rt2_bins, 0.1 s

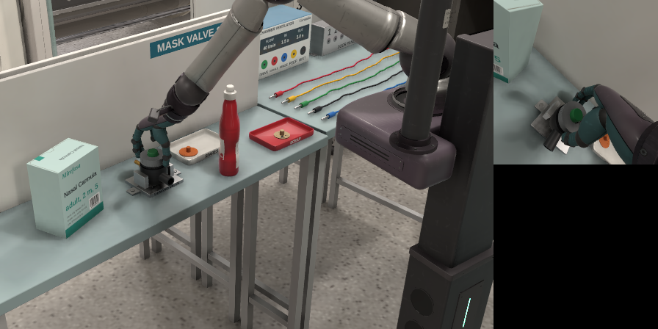R 520 403 971, 0 0 -100, 94 35 0, 67, tips 16 5 125, 24 87 126, 6 87 125, -10 43 56, -22 42 51. Base. Camera -785 1077 1784, 70 -51 -50, -58 -81 3

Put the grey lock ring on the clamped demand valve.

0 128 129 128 127 127 147 79 128 128 128 128 128 128 128 128 128 128 127 130 128 128 128 128 128 128
